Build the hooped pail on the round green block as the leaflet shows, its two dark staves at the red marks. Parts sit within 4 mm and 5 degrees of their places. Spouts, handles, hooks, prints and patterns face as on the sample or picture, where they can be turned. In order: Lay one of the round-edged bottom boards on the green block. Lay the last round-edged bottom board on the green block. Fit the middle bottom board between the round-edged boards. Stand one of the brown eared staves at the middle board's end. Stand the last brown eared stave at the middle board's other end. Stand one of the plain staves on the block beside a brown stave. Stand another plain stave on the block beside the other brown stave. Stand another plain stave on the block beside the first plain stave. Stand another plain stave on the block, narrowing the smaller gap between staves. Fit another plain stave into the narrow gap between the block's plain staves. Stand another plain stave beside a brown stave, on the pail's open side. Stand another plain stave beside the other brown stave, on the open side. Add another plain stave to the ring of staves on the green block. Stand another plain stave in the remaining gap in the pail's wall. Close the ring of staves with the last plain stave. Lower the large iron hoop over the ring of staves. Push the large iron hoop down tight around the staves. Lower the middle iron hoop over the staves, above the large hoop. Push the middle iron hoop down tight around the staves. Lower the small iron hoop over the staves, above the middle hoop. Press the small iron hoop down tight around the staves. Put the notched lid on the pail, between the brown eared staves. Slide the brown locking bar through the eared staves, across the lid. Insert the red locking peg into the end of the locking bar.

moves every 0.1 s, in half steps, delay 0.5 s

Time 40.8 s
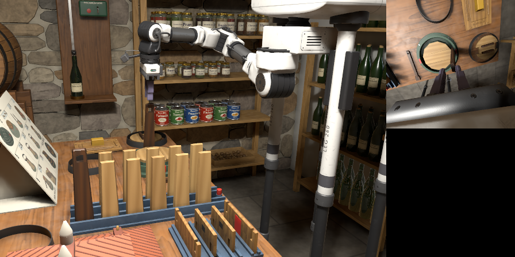C516 R458561555495599512467487593024e526512610

R469498363494502499500
R467498366
R467498366496500499500
R467500366496500499500
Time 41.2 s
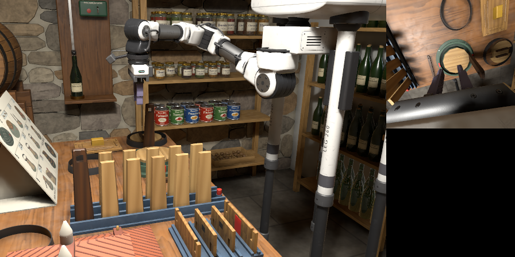C516 R452560528496599510467490594032e508509595

R467500366494502499500
R467500366
R467498366496500499500
R467498366496500499500
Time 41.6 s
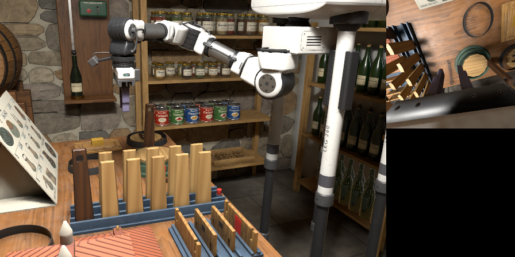C516 R446560501498600507468493594032e492509575

R467500366
R469500374494502501500
R473502389
R479506423496500501500
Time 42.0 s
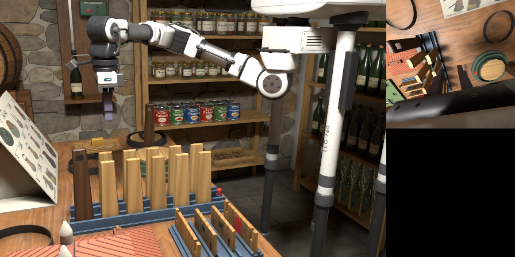C516 R439559473499600504469496595032e482511550

R488516460498500500500
R493520487
hold
hold
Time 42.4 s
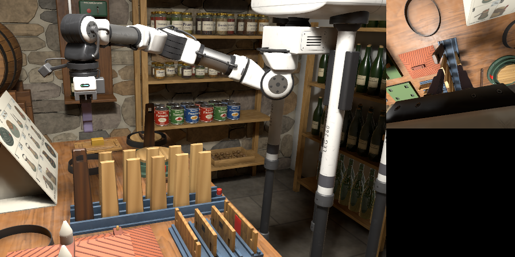C516 R433559447500600500469500595032e480514523

hold
hold
hold
R498518500
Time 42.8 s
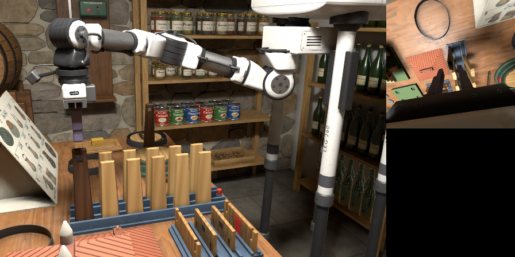C516 R432562442500600500470500595032e481517517

R498536500
R498552500
R499554502
R500546500
R500532500
R500516500
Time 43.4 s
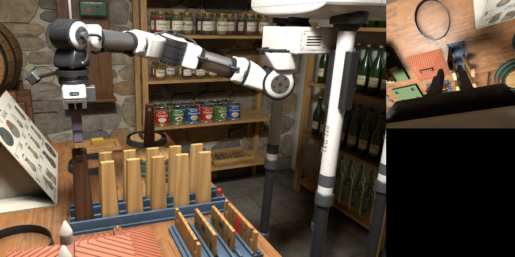C516 R432564442500600499469500595032e480518518

hold
hold
R500500500500500500468
hold
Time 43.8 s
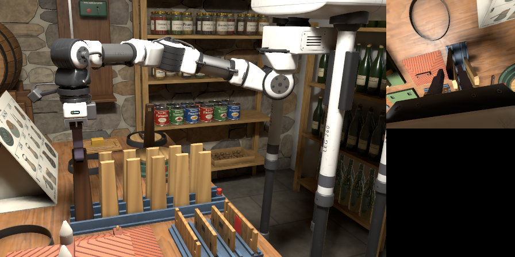C516 R431574442500600500470500595032e479522519

hold
hold
hold
hold
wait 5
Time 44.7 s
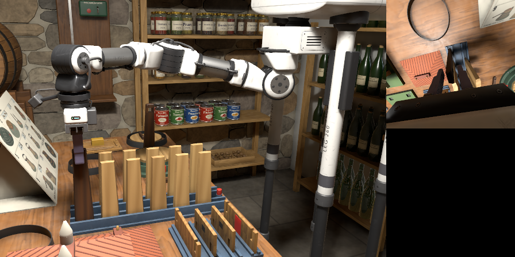C516 R431575442500600500470500595032e479522519

hold
R500476500
R500448500500498500500
R499414504500480500500
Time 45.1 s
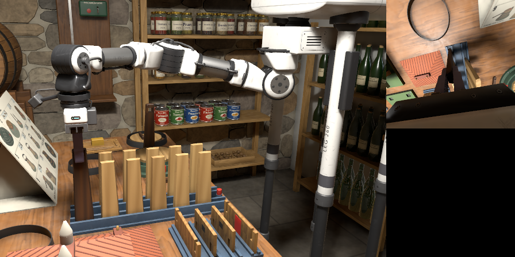C516 R431575442500600500470500595012e479522519

R498394511500460500500
R492386535498436500500
R486396563498418500500
R479430600500410500500
R480464622500406500500
R491492634500404500500
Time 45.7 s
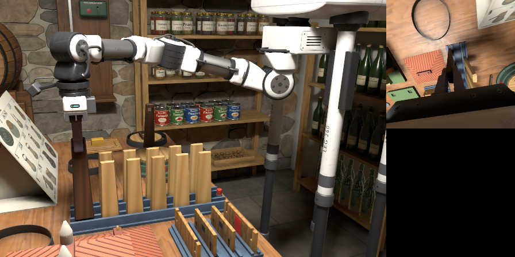C516 R431563443500600500461500592012e481516518

R512500633498402500500
R537502625498400500500
R557502616500400500500e524520632
R575504607500400500500
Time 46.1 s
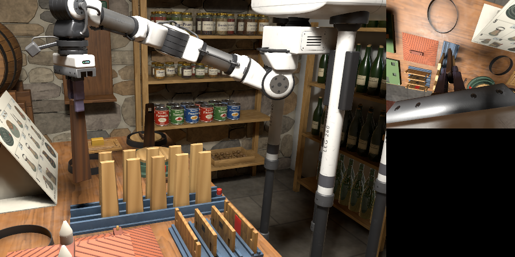C516 R428545457500600499418500557012e481510531

R587502602500400500500e546512623
R592502601500400498500e560504619
R596502598500400500500e571496613
R597506596498398500500e575504605
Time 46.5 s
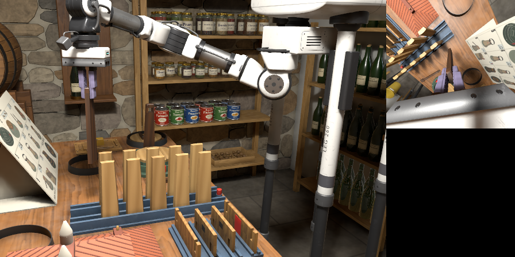C516 R432545484499600498400499492012e484512559

R595510594498398500500e586502601
R585530586498400500500e588508590
R573554571500402500500e576522576
R551578547500414500500e553534555
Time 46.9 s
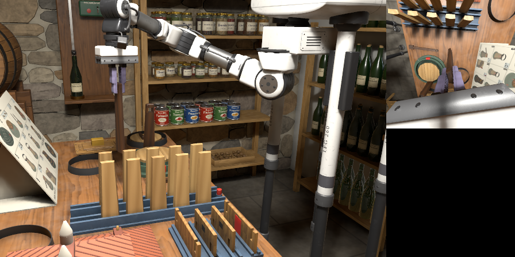C516 R449546505500600498429498430012e496513583

R529588528500432500500e533532535
R513572511500458498500e515526519
R505544503500478500500
R500520500
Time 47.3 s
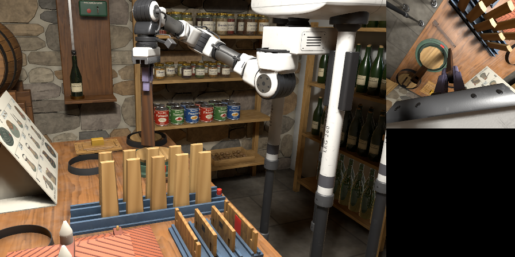C516 R467550523500600497491497400012e513516602

hold
hold
hold
hold
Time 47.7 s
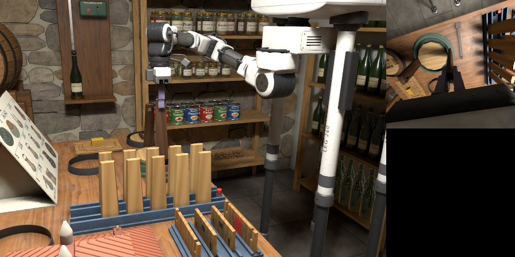C516 R473565528501600497532497405012e517522607

R497500511498500499500
R493502522
R493512522496502499500
R496524515494502499500
R495530514491500498500
R494530516491500496500
